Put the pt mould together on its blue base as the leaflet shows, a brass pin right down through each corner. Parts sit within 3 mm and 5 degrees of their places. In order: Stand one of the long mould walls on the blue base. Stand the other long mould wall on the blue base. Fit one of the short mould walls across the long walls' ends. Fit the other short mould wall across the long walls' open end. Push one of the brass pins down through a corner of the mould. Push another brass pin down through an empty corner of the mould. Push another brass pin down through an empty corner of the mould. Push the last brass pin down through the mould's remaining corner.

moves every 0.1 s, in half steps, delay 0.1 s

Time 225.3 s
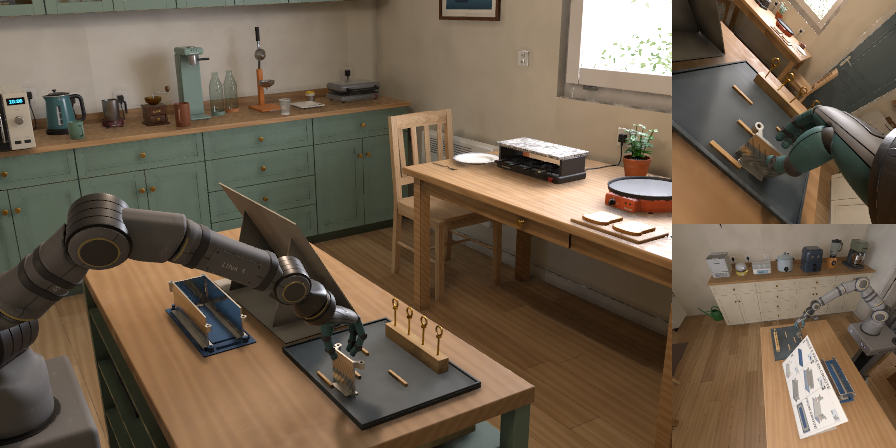C519 R498660539500599510585495552021t513522604i518557605m504555606e414579487

R500528500t500503500i500496500m500494500
Rt500503500i500495500m500494500
Rt500504500i500495500m500494500
Rt499504500i500495500m500494499
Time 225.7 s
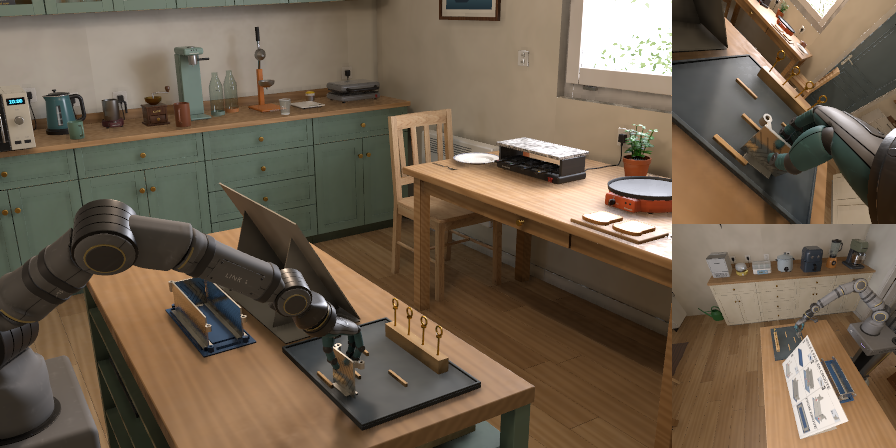C519 R498664539500599510585495552011t513526604i518552605m504548606e416582487

Rt499504500i500495500m500495499
Rt500504500i500495500
Rt500505500i500495500m500499500
Rt500501500i500497500
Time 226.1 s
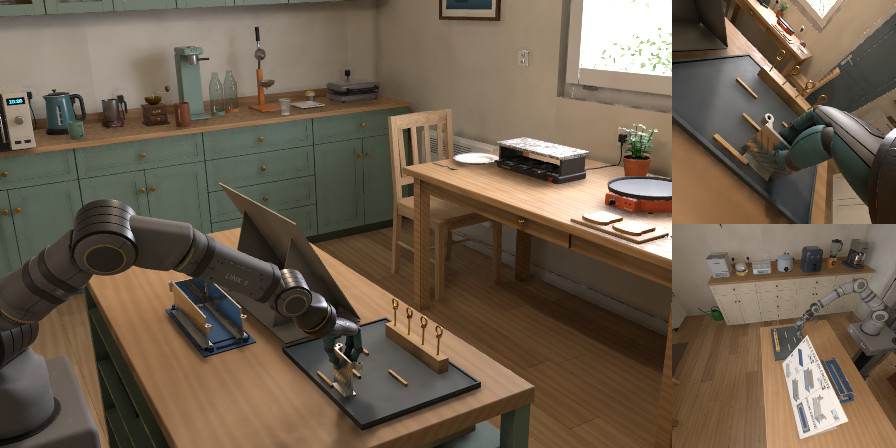C519 R498664539500599510585495552002t513530605i518546606m504543605e416582487

Rt500504498i499498498m500498499
Rt500505498i499498498
R500498500t501507498i500497499m500496499
R499488501
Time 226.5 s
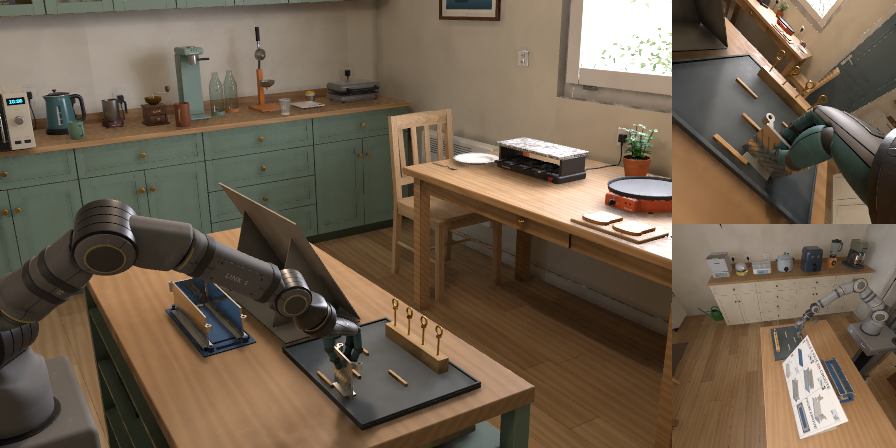C519 R498664539500599510585495552001t513531604i517545605m503543605e416582487

R492476503500504500500t500506499i500496499
R463466515499518499500
R432462525497534500500
R413464532496544499500
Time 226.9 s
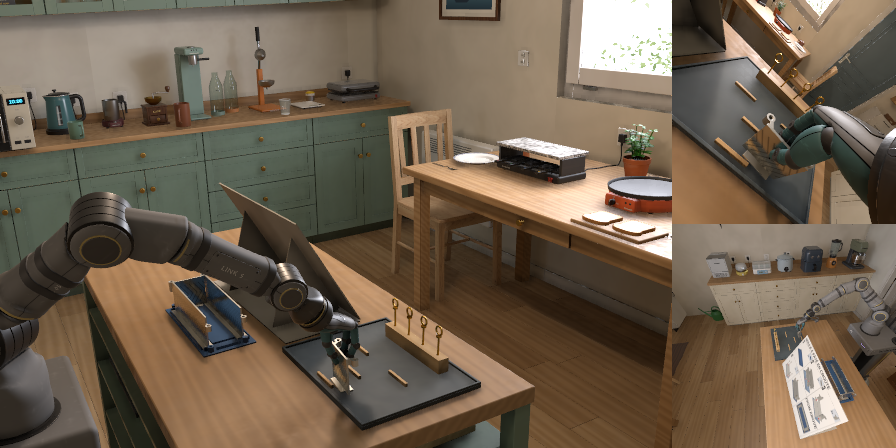C519 R496661540500600510587495549000t513531605i518544605m503543606e414579488

R407468533496548499500
R411470531497548497500e391440614
R414472531499548499500e392456604
R417472533499548499500e394470590
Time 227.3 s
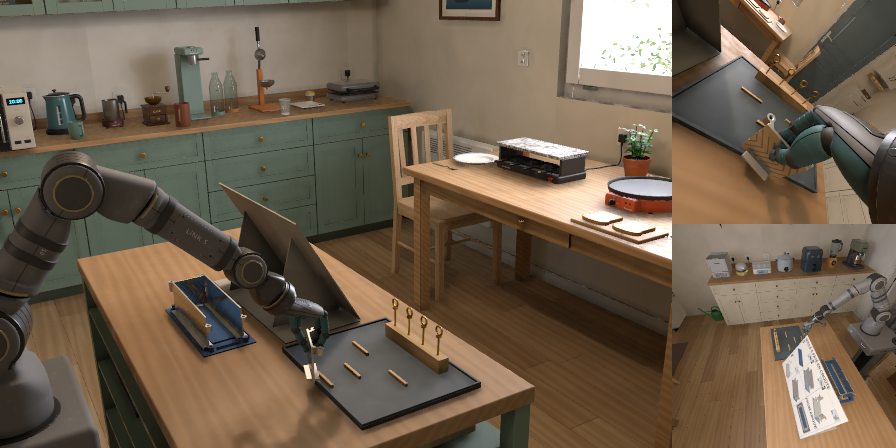C519 R482658545503600507596496527000t513531605i518544605m503543606e400567505

R417472536499548499500e401478573
R411472544496554499500e406484558
R401470551494562498500
R392470562493570499500
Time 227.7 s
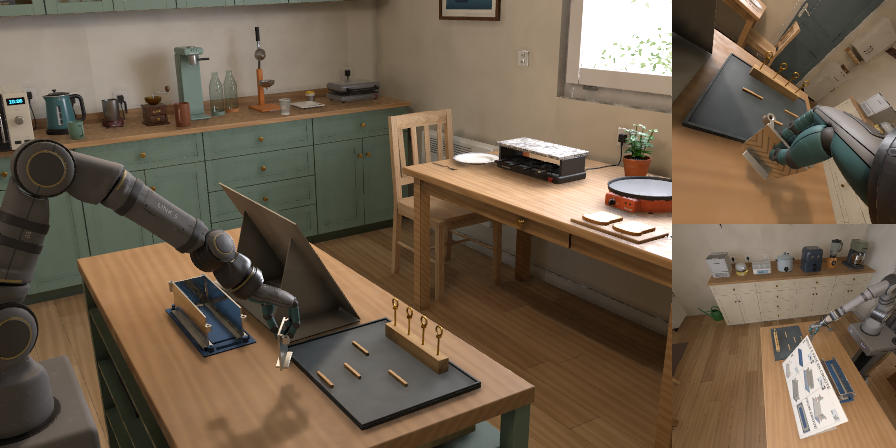C519 R468654551504600505600496501000t513531605i518544605m503543606e385563517

R389466570493574499500
R393466579492576501500
R397466586493576502500
R407468596492576503500
